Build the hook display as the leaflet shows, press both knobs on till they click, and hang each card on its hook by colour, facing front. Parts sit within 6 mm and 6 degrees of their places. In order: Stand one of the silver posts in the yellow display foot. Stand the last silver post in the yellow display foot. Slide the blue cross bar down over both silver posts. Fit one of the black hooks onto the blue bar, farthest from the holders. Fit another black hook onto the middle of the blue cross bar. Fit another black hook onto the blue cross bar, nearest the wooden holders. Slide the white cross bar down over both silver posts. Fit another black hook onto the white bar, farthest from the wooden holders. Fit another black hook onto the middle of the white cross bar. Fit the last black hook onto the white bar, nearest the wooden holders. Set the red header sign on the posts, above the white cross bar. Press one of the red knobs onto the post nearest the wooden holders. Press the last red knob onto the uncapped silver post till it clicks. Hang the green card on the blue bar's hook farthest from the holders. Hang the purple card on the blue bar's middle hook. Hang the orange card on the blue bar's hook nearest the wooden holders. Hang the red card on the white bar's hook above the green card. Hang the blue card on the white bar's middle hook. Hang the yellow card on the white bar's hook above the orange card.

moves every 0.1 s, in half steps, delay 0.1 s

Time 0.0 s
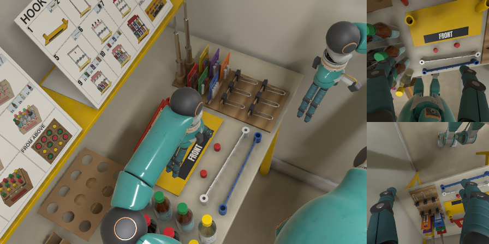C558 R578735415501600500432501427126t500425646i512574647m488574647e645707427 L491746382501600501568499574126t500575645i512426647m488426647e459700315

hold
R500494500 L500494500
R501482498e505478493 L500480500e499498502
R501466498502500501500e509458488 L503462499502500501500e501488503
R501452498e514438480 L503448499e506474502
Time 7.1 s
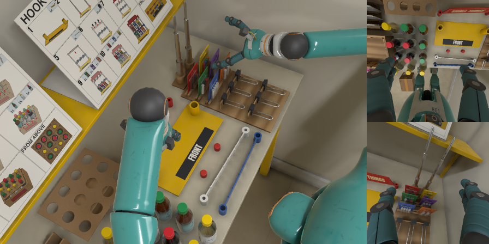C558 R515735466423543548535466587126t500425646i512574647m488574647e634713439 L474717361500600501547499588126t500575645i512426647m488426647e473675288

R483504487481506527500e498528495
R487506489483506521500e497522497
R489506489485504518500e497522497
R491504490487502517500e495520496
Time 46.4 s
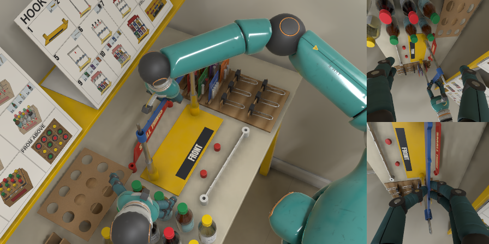C558 R475729416502594535411486543000t500493645i512508646m488508646e545673416 L463722345494576565412465533126t500575645i512426647m488426647e471688233

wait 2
R500506500
R500500500e501492498
R499494502
R501490503
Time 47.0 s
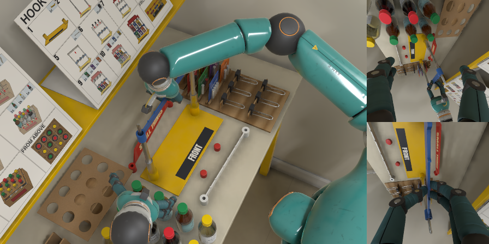C558 R475729415503594535411486543000t500493645i512508646m488508646e545673416 L463722345494576565412465533126t500575645i512426647m488426647e470688233

R500488500
R501494498
hold
hold
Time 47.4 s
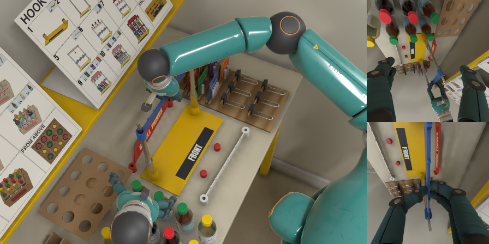C558 R475727416503594535411486543000t500493645i512508646m488508646e545672416 L463721345494576565412465533126t500575645i512426647m488426647e470688233

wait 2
R500504500
R500510500501500498500
R500514500
R500514500
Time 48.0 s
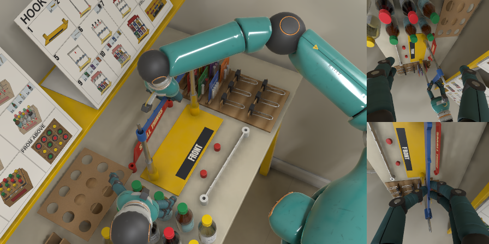C558 R475728416503594535411487543000t500493645i512508646m488508646e545672416 L463722345494576565412465533126t500575645i512426647m488426647e471688233

R500510500
hold
hold
hold
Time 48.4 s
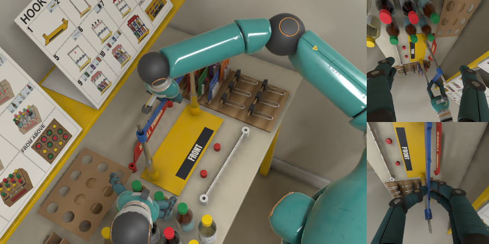C558 R475729416503593535411486543000t500493645i512508646m488508646e545672416 L463722345494576565412465533126t500575645i512426647m488426647e471688233

hold
R500504500
R500498500
R499492502
R499488502
hold
